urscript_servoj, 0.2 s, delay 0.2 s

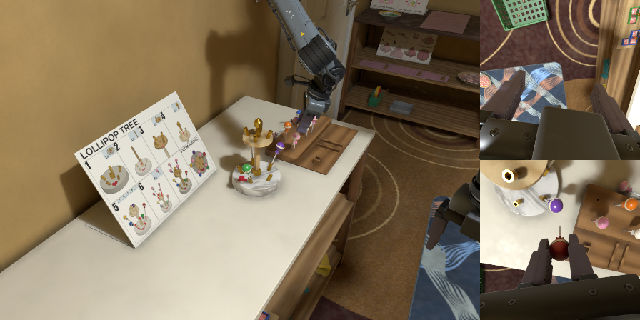R joints 44 46 -97 109 -81 -53 28, 248 -289 209, 3 -32 -95, -74 -64 19, 26. L joints 18 2 2 84 7 -102 -9, 535 285 309, 0 0 -100, 0 -100 0, 94. Torso joints 740. Base. Camera 1113 354 814, -56 -60 -57, -73 68 1
servoj([0.7658, 0.7958, -1.6902, 1.9062, -1.4106, -0.9184, 0.4829]) # right
rq_move(185) # right
servoj([0.3199, 0.0391, 0.0341, 1.4645, 0.1176, -1.7863, -0.1594]) # left
rq_move(0) # left
set_torso([0.740])
set_base([0.000, 0.000, 0.0000])

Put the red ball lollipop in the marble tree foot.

servoj([0.9522, 0.5336, -1.8907, 1.5438, -1.2952, -0.7465, 0.3776]) # right
rq_move(254) # right
servoj([0.3186, 0.0382, 0.0350, 1.4684, 0.1177, -1.7901, -0.1601]) # left
set_torso([0.738])
set_base([0.000, 0.000, 0.0001])
